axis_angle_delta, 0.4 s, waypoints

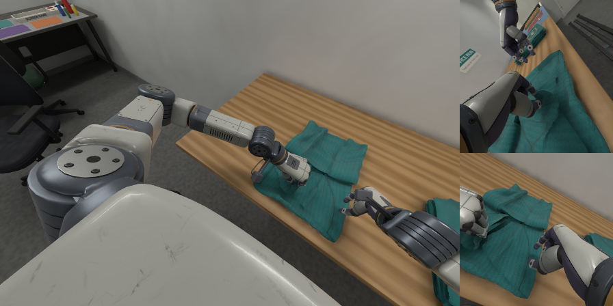R 465 -116 92, -1 26 -97, 100 1 0, 13, tips 15 27 125, 15 66 125, 7 44 75, -10 40 66, -21 39 60. L 462 36 52, 21 -18 -96, -18 96 -22, 0, tips 16 -41 122, 17 -55 124, 7 -45 63, -11 -43 56, -22 -42 51. Base. Head 39 54. Camera 107 46 609, 46 37 -81, 63 -78 0

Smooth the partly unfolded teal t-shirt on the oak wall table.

right position: 0.0 -0.1 0.0; rotation: -0.18 -0.96 -0.20 0.7; gripper: 1.4; thumb: 0.0 -0.1 0.0; index: 0.0 0.0 0.0; middle: 0.0 -0.1 0.0; ring: 0.0 0.0 0.0; little: 0.0 0.0 -0.1
left position: 0.0 0.4 1.3; rotation: 0.97 0.23 0.02 1.1; thumb: 0.4 -3.2 -1.7; index: 0.6 3.1 -1.9; middle: 0.0 0.0 0.0; ring: 0.0 0.0 0.0; little: 0.1 0.1 0.2
base: 0.0 0.0 0.0
